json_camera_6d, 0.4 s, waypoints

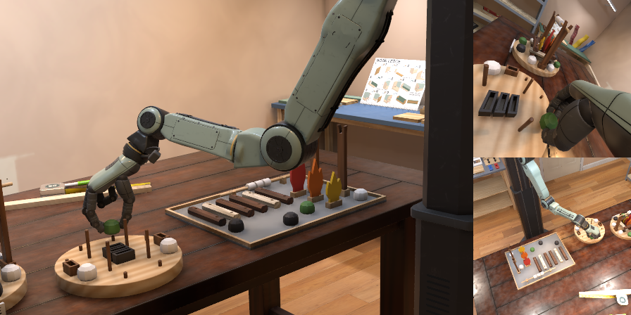R -296 156 1550, 5 97 24, -99 8 -14, 31, tips 20 31 148, 31 81 149, 8 80 149, -13 51 67. Base. Camera 1504, -5 -97 -25
{"arm": {"position": [-0.296, 0.156, 1.550], "rotation": [0.155, 0.235, -0.960, -0.987, 0.081, -0.140], "gripper": 0.031, "thumb": [0.020, 0.031, 0.148], "index": [0.031, 0.081, 0.149], "middle": [0.008, 0.080, 0.149], "ring": [-0.013, 0.051, 0.067]}, "base": [0.000, 0.000, 0.000]}

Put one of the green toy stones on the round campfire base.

{"arm": {"position": [-0.295, 0.163, 1.554], "rotation": [0.221, 0.236, -0.946, -0.974, 0.098, -0.203], "gripper": 0.016, "thumb": [0.021, 0.047, 0.144], "index": [0.030, 0.073, 0.148], "middle": [0.008, 0.073, 0.147], "ring": [-0.013, 0.050, 0.068]}, "base": [0.000, 0.000, 0.000]}
